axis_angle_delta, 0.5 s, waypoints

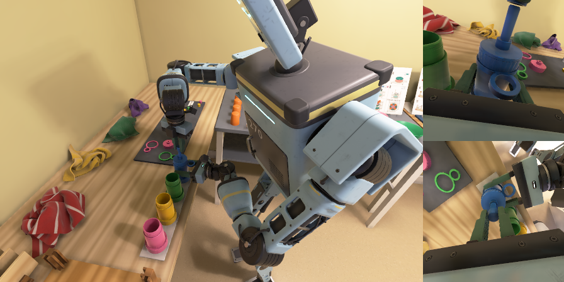R 355 -187 183, 0 0 -100, -66 75 0, 19. L 357 -187 72, 78 -60 -17, -61 -79 -1, 57. Base. Camera 445 464 718, -26 -75 -61, -95 32 1

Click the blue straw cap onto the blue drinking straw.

right position: 0.0 0.0 -2.1; gripper: 0.9
left position: 0.0 0.0 0.0; gripper: 4.8
base: 0.0 0.0 0.0
